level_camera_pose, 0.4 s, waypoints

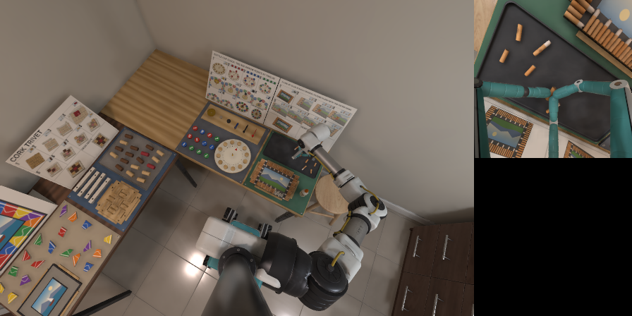R 355 1154 460, -3 100 2, -90 -4 42, 3, tips 0 -11 167, 5 4 167, -4 4 168. Camera 1179, 0 93 36, 100 0 0
R589789365497600502410496542003t500500500i500500500m500500500

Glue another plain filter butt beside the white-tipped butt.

R564786333484598509412481544000t500504498i496497497m504497497
